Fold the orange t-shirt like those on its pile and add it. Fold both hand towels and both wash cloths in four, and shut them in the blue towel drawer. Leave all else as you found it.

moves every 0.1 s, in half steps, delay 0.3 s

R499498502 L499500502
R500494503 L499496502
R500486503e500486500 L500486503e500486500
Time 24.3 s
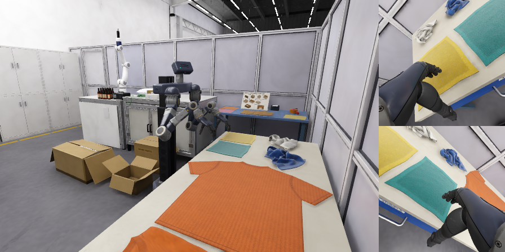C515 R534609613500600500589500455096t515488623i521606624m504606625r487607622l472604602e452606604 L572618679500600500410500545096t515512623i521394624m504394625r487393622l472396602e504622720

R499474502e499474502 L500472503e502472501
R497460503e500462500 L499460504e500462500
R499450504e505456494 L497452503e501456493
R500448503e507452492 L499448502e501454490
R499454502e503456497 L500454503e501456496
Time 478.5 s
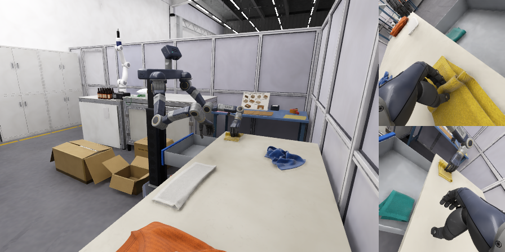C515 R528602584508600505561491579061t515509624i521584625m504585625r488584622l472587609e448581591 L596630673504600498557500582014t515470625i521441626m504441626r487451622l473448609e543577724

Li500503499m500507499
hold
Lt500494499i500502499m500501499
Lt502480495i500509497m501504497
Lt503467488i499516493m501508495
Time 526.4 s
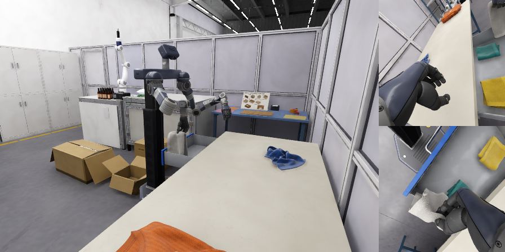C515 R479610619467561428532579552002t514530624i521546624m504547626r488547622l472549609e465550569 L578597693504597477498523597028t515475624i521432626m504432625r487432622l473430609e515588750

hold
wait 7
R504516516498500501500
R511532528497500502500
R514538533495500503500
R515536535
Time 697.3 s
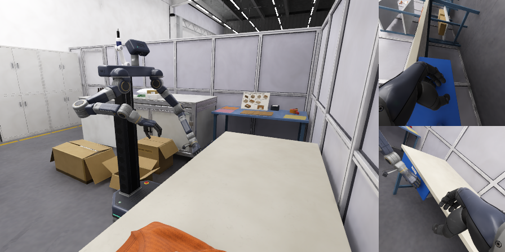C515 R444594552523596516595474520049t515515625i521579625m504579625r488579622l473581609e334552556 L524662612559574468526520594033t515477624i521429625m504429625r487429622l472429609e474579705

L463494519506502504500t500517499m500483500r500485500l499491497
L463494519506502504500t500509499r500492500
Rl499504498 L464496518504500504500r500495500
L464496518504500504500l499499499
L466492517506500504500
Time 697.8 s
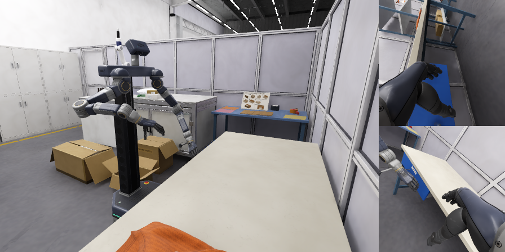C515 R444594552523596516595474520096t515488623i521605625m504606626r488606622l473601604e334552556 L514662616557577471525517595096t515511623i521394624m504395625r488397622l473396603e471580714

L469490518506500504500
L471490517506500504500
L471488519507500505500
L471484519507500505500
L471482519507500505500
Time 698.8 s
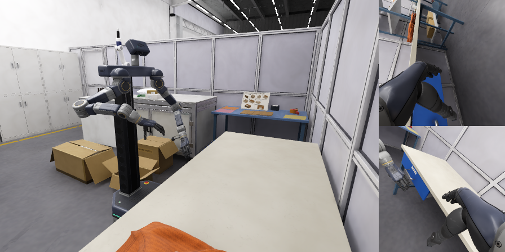C515 R444594552523596516595474520096t515488623i521604625m504606626r488606622l472604602e334552556 L497656626550584482524506597096t515512623i521395624m504394625r488393622l473399604e468576728

L477470521507502505500e510480520
L477468521507502505500
L477468521507500505500
L480466522507500505500
L481468521507500505500
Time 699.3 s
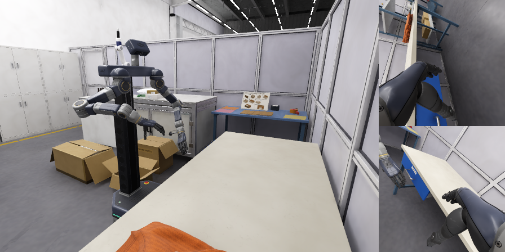C515 R444594552523596516595474520096t515488623i521604625m504606626r488606622l472604602e334552556 L490648632546588487525501597096t515512623i521395624m504394625r488393622l473399604e470571734

L488480513
hold
L499500503
hold
hold
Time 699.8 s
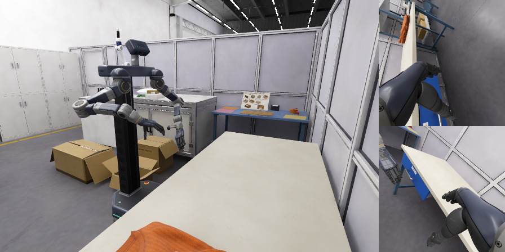C515 R444594552523596516595474520096t515488623i521604625m504606626r488606622l472604602e334552556 L486642636543590492525497597096t515512623i521395624m504394625r488393622l473399604e472567738

L498498501
hold
hold
hold
hold
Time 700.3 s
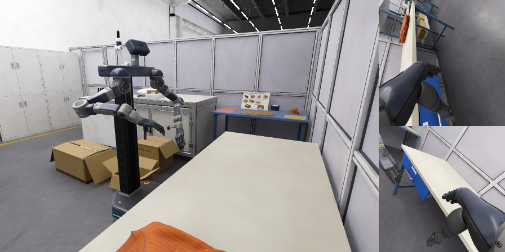C515 R444594552523596516595474520096t515488623i521604625m504606626r488606622l472605602e334552556 L486642636543590492525497597096t515512623i521395624m504394625r488393622l473399604e472567738

hold
hold
hold
hold
hold
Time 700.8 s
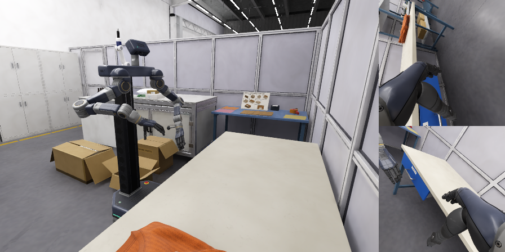C515 R444594552523596516595474520096t515488623i521604625m504606626r488606622l472605602e334552556 L486642636543590492525497597096t515512623i521395624m504394625r488393622l473399604e472567738

done
